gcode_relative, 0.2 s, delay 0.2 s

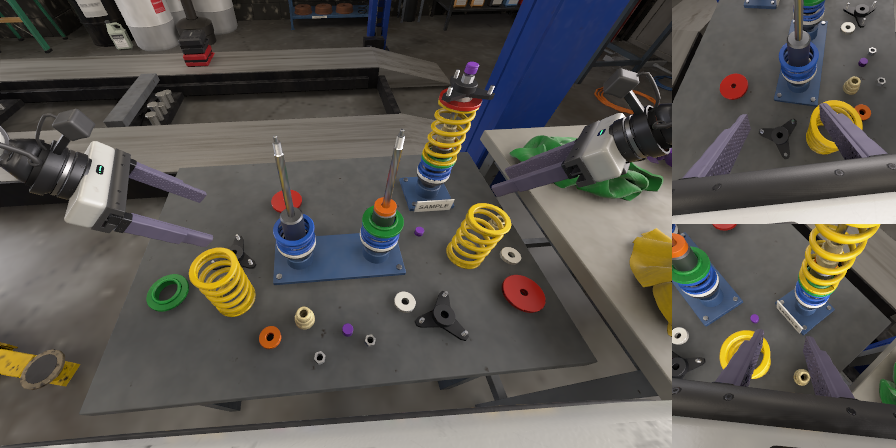R 520 -368 914, 41 41 -81, 70 -71 0, 58. L 467 221 909, 20 -60 -77, -95 -32 0, 100. Base. Head -3 52. Camera 145 -4 1281, 61 -4 -79, -6 -100 0

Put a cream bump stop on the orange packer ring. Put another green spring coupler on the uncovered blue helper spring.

T1 G91 G1 X0.0 Y-23.8 Z-38.0 A-1.3 B1.4 C-5.5 S57.8
T2 G91 G1 X-8.9 Y34.8 Z-25.6 A-1.2 B-0.2 C-5.4 S99.9
